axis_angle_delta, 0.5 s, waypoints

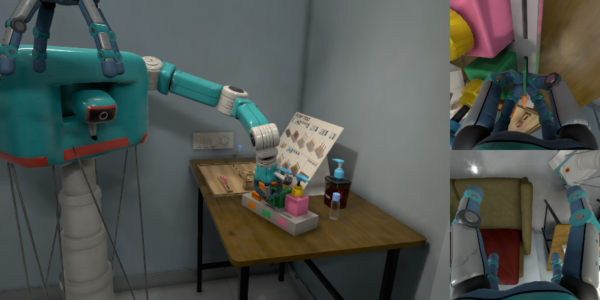R 513 -319 1216, 0 0 -100, 0 100 0, 126, tips 0 -73 123, 72 0 123, 0 72 123, -72 0 123. L 527 302 832, -1 32 -95, 36 -88 -30, 4, tips 0 8 122, 10 0 122, 0 -10 122, -9 0 122. Base. Camera 895 -562 1222, -51 82 -26, 84 53 3

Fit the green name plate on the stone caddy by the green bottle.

right position: 0.0 0.0 0.0
left position: 0.2 -0.1 -0.8; rotation: 0.63 0.54 0.55 0.6; gripper: 0.0; thumb: 0.0 -1.1 -0.6; index: -1.5 0.2 -0.9; middle: 0.0 1.4 -0.8; ring: 1.3 0.2 -0.8
base: 0.0 0.0 0.0
